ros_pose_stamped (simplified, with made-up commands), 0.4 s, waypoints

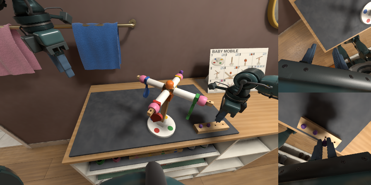R 460 -316 930, 0 0 -100, 86 -51 0, 13. L 402 290 1161, 8 -4 -100, -50 -87 -1, 48. Base. Head 7 39. Camera 115 10 1323, 77 9 -63, 12 -99 0
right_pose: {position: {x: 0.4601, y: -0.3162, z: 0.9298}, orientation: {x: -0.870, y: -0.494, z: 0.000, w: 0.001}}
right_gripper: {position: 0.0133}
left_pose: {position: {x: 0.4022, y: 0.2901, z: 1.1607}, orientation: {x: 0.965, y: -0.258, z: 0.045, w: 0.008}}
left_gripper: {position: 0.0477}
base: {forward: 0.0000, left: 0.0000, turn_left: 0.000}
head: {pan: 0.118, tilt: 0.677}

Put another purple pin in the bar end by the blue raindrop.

right_pose: {position: {x: 0.4675, y: -0.2362, z: 1.0519}, orientation: {x: -0.875, y: -0.484, z: 0.019, w: -0.009}}
right_gripper: {position: 0.0003}
left_pose: {position: {x: 0.4021, y: 0.2904, z: 1.1606}, orientation: {x: 0.965, y: -0.258, z: 0.045, w: 0.008}}
head: {pan: 0.116, tilt: 0.677}
